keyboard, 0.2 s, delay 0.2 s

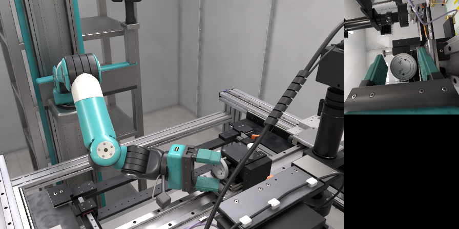R 92 438 564, 97 -2 -24, 1 100 -4, 62. Camera 1726, 0 46 89, 100 1 0

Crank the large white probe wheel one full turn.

> k1 x14
